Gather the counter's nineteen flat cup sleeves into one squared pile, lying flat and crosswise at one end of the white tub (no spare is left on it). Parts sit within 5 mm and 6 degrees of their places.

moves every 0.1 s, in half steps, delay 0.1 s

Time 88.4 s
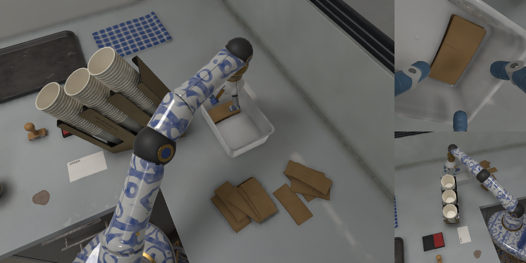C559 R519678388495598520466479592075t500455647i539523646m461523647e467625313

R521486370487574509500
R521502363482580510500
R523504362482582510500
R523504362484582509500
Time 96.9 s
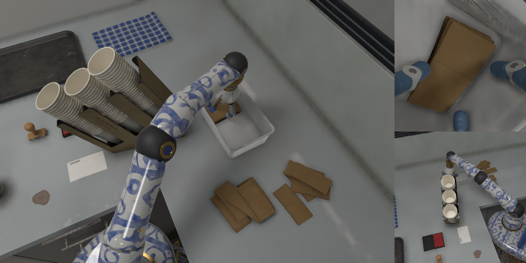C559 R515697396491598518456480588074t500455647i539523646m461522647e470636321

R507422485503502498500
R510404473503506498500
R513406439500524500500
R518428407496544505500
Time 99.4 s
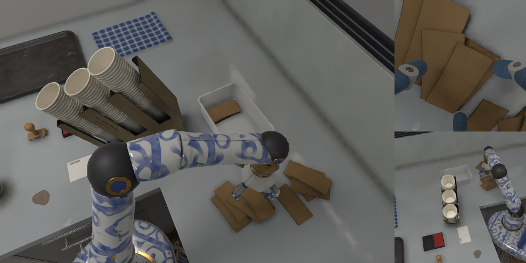C559 R537695313497600498584503553083t500450647i543525646m457525647e464611297

R518542495
R503522498
hold
hold
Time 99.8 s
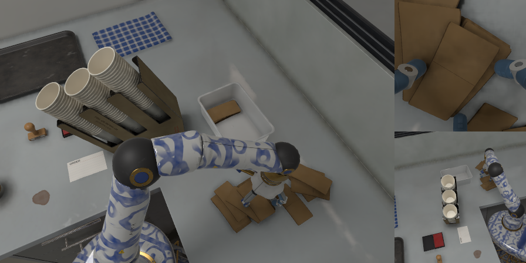C559 R541702311496600498584504554084t500450647i543525646m456525647e467613299

hold
R498500501t500503500i498498500m502499500
R500502500t500509500i493495500m507496500
Rt500512500i490494500m510494500
Rt500511500i490494500m510494500
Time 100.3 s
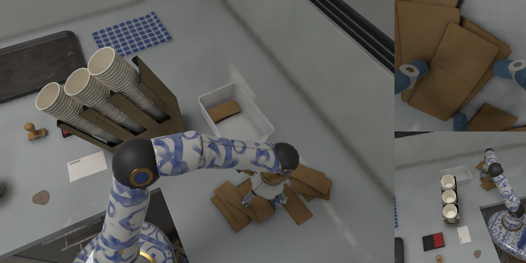C559 R541702311496600498584504554074t500456647i539522646m460523647e467613299

Rt500501500i498499500m502499500
Rt500503498i495496498m506496498
Rt500508498i490493497m511493497
Rt500509498i489493497m511493497
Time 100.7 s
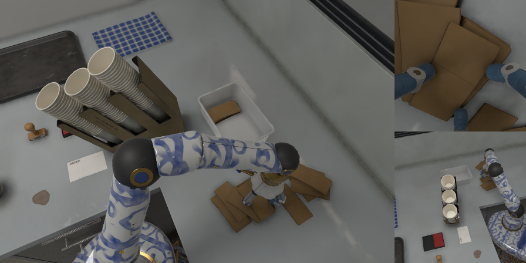C559 R541702311496600498584504554064t500459646i533520646m466521646e467613299

hold
Ri494494498
hold
hold
R500478500
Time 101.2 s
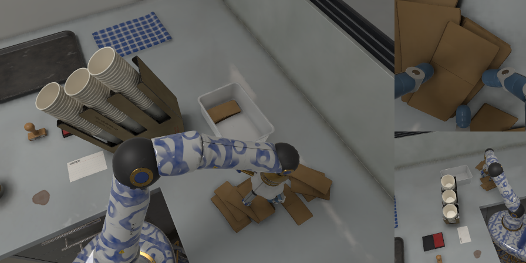C559 R541702311496600498584504554057t500459646i527520645m473521645e467613299

R501454502e491492494
R501434502
R502424506500498500500
R498416518500490500500
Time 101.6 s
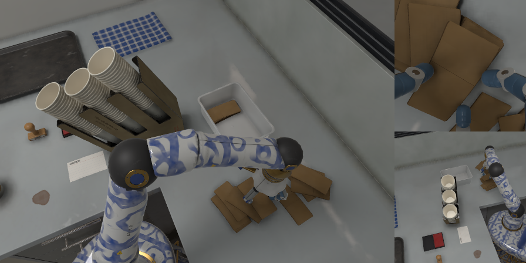C559 R541692312497600498584504554057t500459647i527520645m473521645e465611297

R491418536501480502500
R476440573504460502500
R463468607506442501500
R452488629507430500500
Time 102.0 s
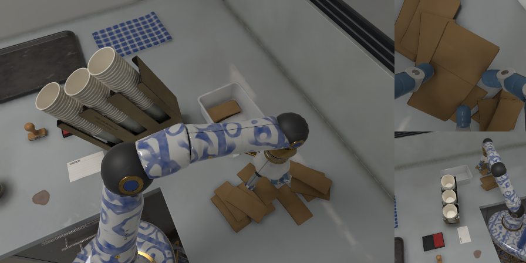C559 R537677323496600499571503571057t500458647i527520645m473521645e463610296

R448496634507426500500e490518534
R448500634509426499500e493524539
R448502634509426499500e498530543
R448502634509426499500
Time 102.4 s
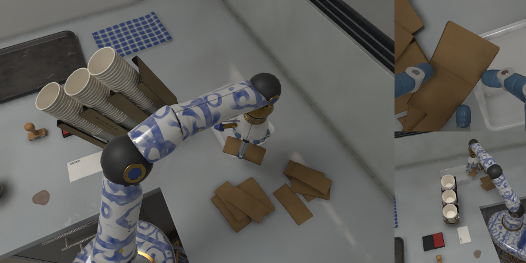C559 R527676351497600502526499597057t500458647i527520645m473520645e462615304

R449502633509426496500
R454502625509430496500
R457500613508438497500
R469500588506452498500
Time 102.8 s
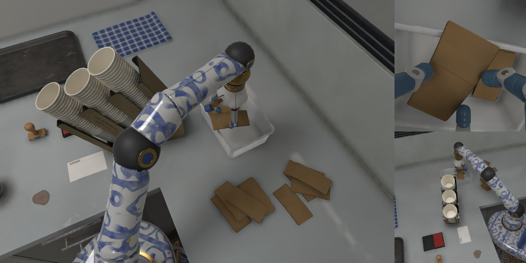C559 R516676377498600505474494596057t500458647i527520645m473520645e465625314

R479502561506468498500
R489500530504484499500
R497500510
hold
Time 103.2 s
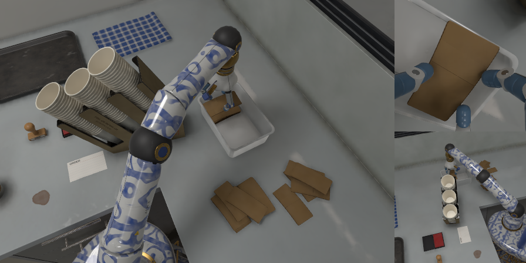C559 R512677388498600507455493589057t500458647i527520645m473520645e468631318

hold
hold
hold
R515510514511500505500
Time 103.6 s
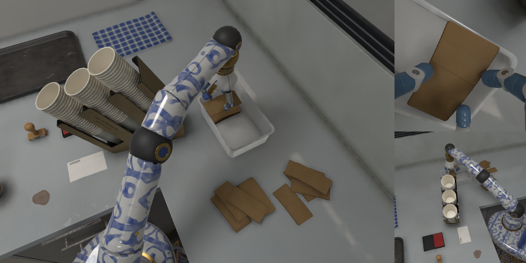C559 R512677388497600507456492589057t500458647i527520645m473520645e468631318

R527524528517500510500
R523552530516500508500
R511574526511500505500
R499576520507500503500
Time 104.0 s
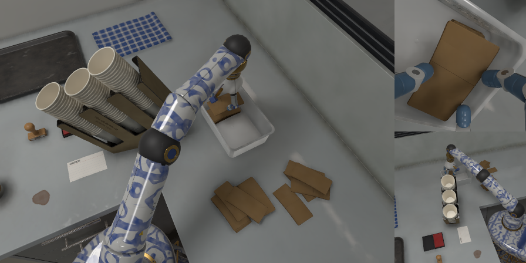C559 R516686394492598517456481588057t500458647i526520645m473520645e472634319

R498564514
R496546508
R496528505
hold
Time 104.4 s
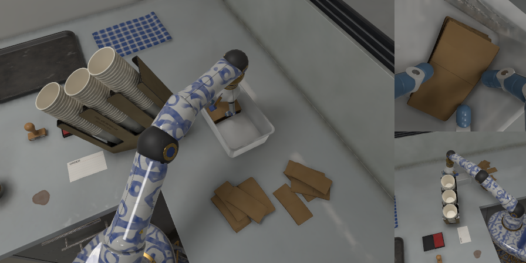C559 R515697396491598518457480588056t500458647i526520645m473520645e471635320

hold
R500500500
R500500500
Ri497495499m503495499
Rt500507499i501497500m499497500
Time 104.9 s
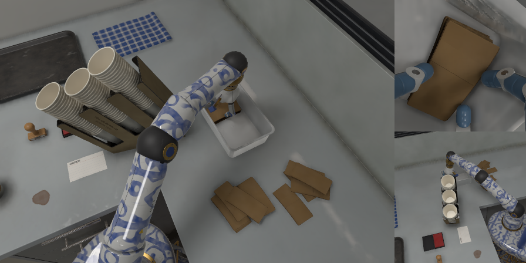C559 R515697396492598518457480588056t500458647i526520645m473521645e471635320

Rt500501499i507501501m493500501
Rt500497500i512503502m489503502
Rt500496500i512503501m488503501
Ri508502501m492502501
Ri503500500m497500500
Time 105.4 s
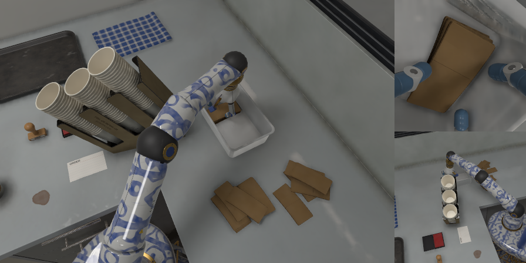C559 R515697396492598518457480588073t500455646i538523646m461523647e471635320

hold
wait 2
R502478496
R504452492
R507418485503500498500
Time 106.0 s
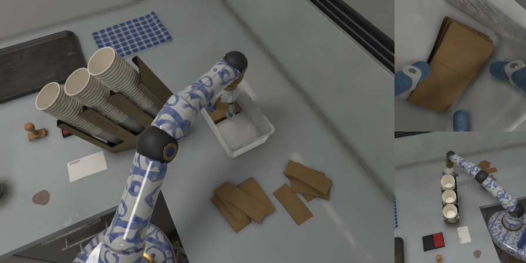C559 R516694396492598518457480588074t500455646i539522646m461523647e471634319

R509402471505504497500e492464474
R509410433502518499500e470434457
R505436396495534503500
R505466372489546505500
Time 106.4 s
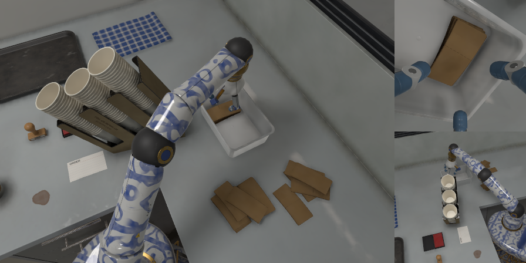C559 R517677386494598521464479591074t500455646i539522646m461522647e466621310

R505490362487550506500
R502504357485552506500
R501504355485554506500
R502504357483554504500
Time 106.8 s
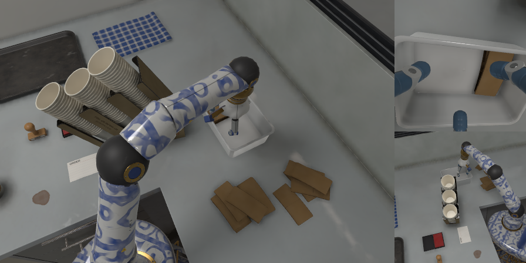C559 R518675357497599515499485599074t500455646i539522646m461522647e457607294

R505504357483554504500e472464432
R505506357484554502500
R502510360486554500500
R502528374486546500500
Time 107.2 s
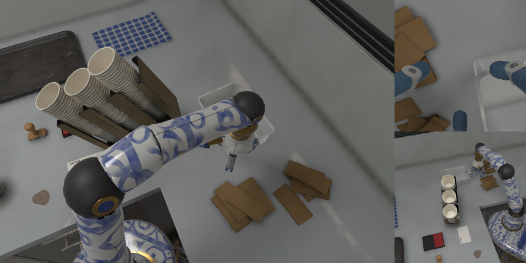C559 R519676328499600507537494593074t500455646i539522646m461522647e452600277

R502548398487538499500
R502552433490526500500
R500542458494516499500
R501524480497508500500
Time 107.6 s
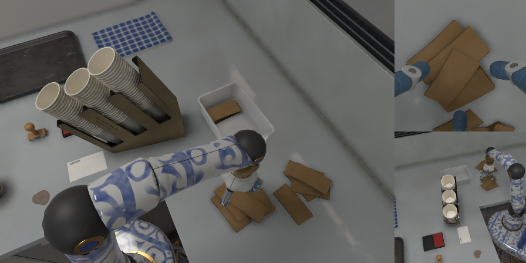C559 R520684309499600501559500581074t500455646i539522646m461522647e452598270

R500510493
hold
hold
R520516503498500501500t500497500i503502500m498502500
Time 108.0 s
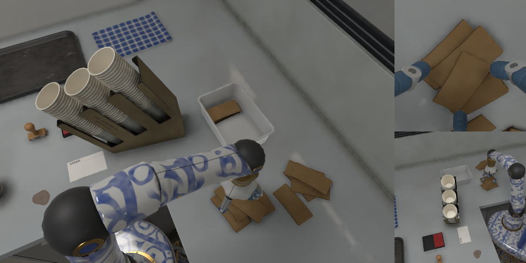C559 R520687307500600500561500580074t500455646i539522646m461522647e452598270

R542536507497500502500t500495500i504503500m496503500
R560554512495500503500
R561560511496498505500
R542554504
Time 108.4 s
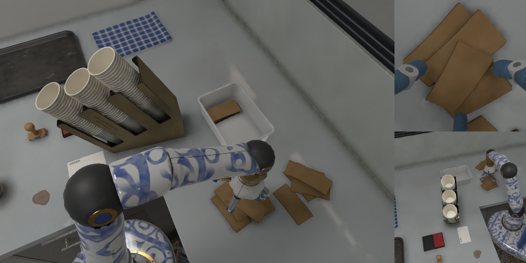C559 R528695309497600498561504579083t500450646i542525646m458525647e460605288

R518542502i501500500m499500500
R503522500
hold
R500500500
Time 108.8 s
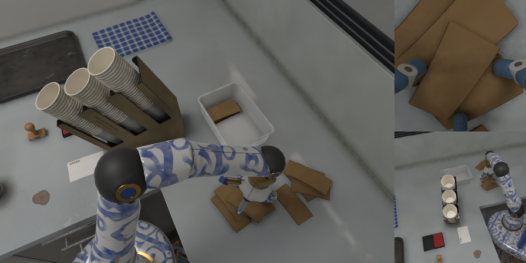C559 R532702309496600497560504580084t500450646i543525646m457525647e463607291

hold
Rt500503500i497499500m502499500
R500500500t500508500i493496500m507496500
Rt500512500i490494500m510494500
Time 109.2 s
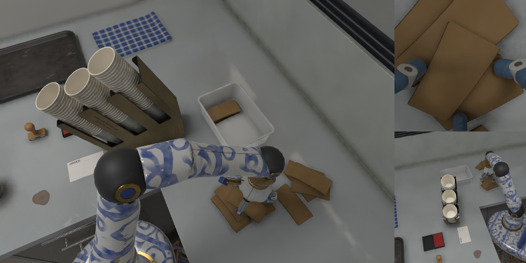C559 R532702309497600497560504580081t500452646i542524646m458525647e462607291

R500502500t500512500i490494500m510494500
Rt500503499i496498499m504498499
Rt500505499i493495498m507495498
Rt500509497i488492496m512492496
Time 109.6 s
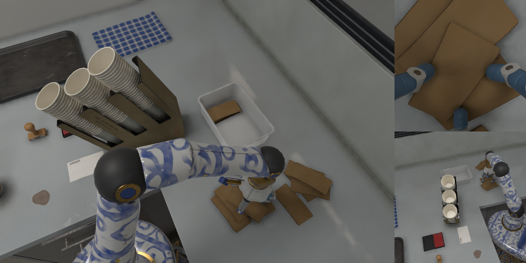C559 R532702309497600497560504580065t500459646i534521646m465521647e463607291

Rt500510498m512492497
hold
Ri494493498m506493498
hold
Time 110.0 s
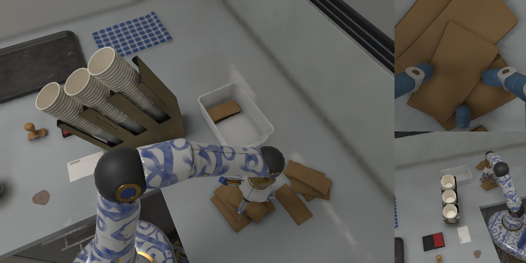C559 R532702309496600497560504580057t500458646i527520645m473520645e463607291

R500500500
hold
R500496500
R500478500
R503456500e489492491
R503436500
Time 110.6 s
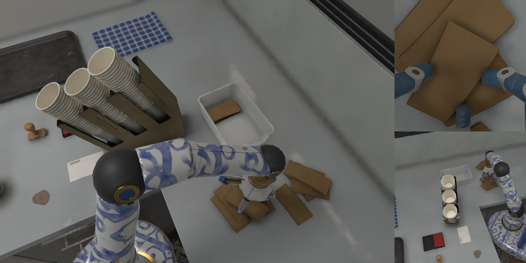C559 R533698309497600498560504580057t500458647i527520645m473520645e461606290

R502424506
R498416518500494500500
R494418536501486502500
R482440576503470500500
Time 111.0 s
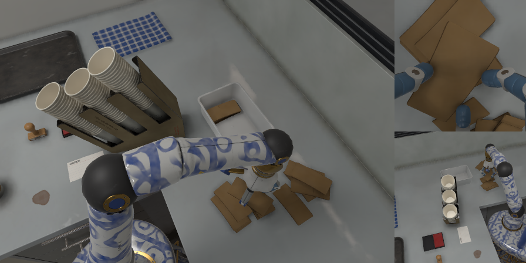C559 R532681313497600498556503583057t500458647i527520645m473520645e459604286

R474466609506456501500
R466486632506446501500
R465496637507444500500e501528553
R462500641509444499500
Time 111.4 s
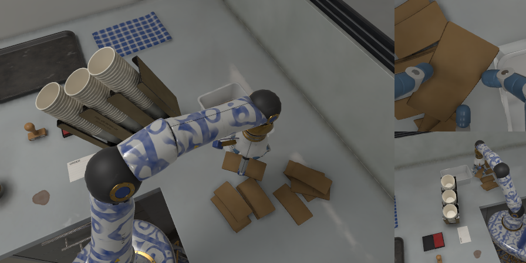C559 R526676338497600500524500597056t500458647i526520645m473520645e459608294

R461502642509444499500
R463502639509442499500
R463502639509442499500
R466502632508446497500
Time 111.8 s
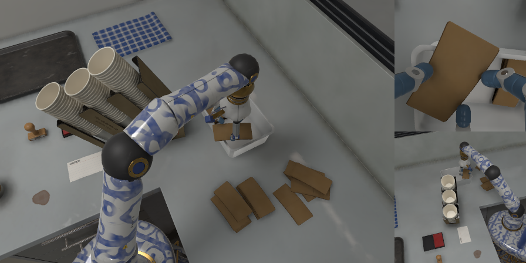C559 R518676367498600504483496598056t500458647i526520645m473520645e462617307

R469502620508452497500
R477502592506464498500
R483502563506476498500
R491500533504486499500
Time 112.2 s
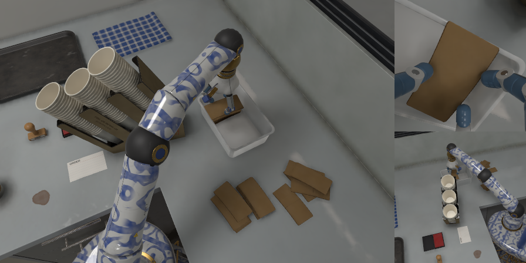C559 R513677386498600506458494590056t500458647i526520645m474520645e468629317

hold
R501500502
hold
R504502502503500500500
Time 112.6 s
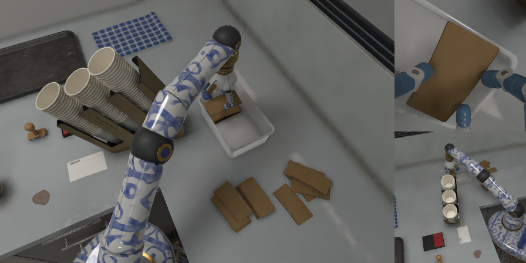C559 R512677388498600507455493589056t500458647i526520645m474520645e469631318

R515510514509500506500
R523524526514500510500
R522550531513500508500
R510572528509500506500
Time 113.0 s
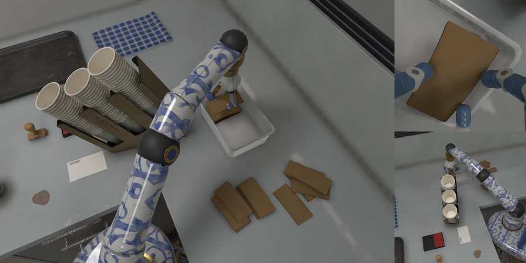C559 R516682392493599514456484588056t500458647i526520645m474520645e473634318

R499574520
R496562512
R496542508e485506510
R498526504
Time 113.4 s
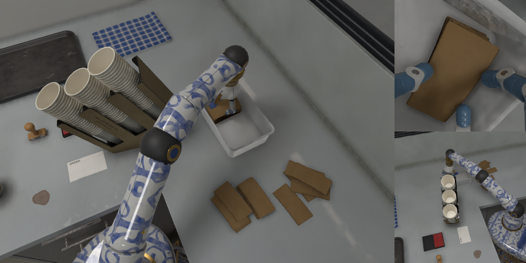C559 R515695396492598516456482588056t500458647i526520645m474520645e472636320

R500512503
R500504500
hold
hold
Ri496494499m504494499
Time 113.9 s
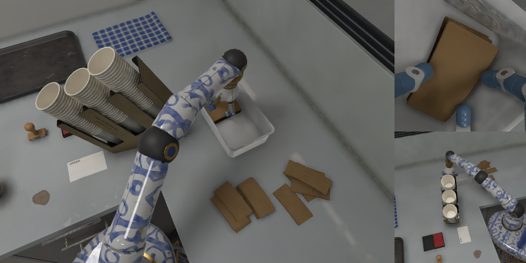C559 R515697396492598516456482588056t500458647i526520645m474520645e471637321

R500500500t500508499i500496500m500496500
Rt500502499i507500501m493500501
Rt500497500i512503502m488503502
Ri513503501m487503501
Ri509502501
Ri504501500m497501500
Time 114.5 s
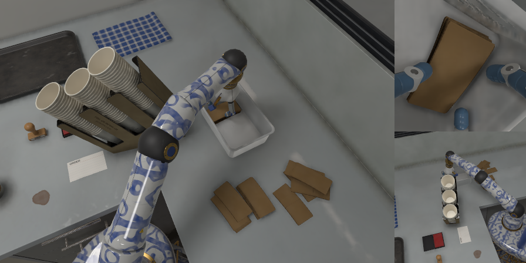C559 R515697396492598516456482588071t500456647i537522646m463522647e471637321

Ri501500500
hold
hold
R502478499
R504454495502500499500
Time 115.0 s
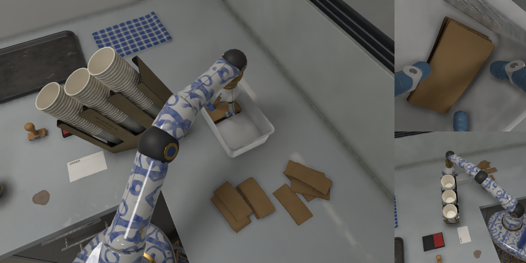C559 R515696396492598516456482588074t500455647i539522647m461523647e472637321

R507422485505502497500
R506402471508506497500
R501410436503524500500
R496438400495544503500
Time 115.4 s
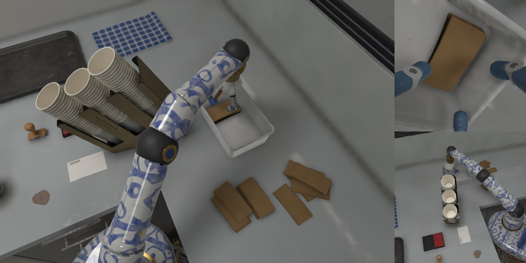C559 R516680392494598520459479589074t500455647i539522647m461523647e469626314

R489468376490560507500
R488490364487566509500
R487502360484570509500e445438426
R487504360483570507500e451448427
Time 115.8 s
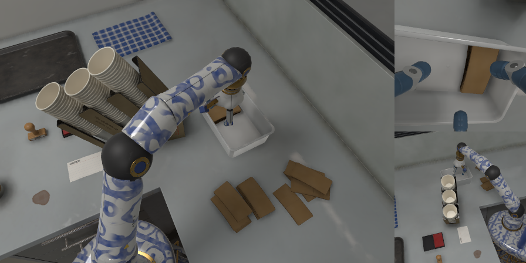C559 R515674366497599516501484599074t500455647i539522647m461523647e457609297

R485504361485570506500e459454421
R485504361485570506500
R485504361483572504500
R486508366484570502500
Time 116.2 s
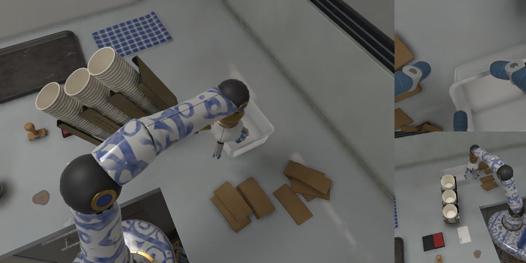C559 R512675337499600509549493587074t500455647i539522647m461523647e450600278

R490530385486558500500
R491552411488544501500
R495556447493528500500
R496546473496514501500
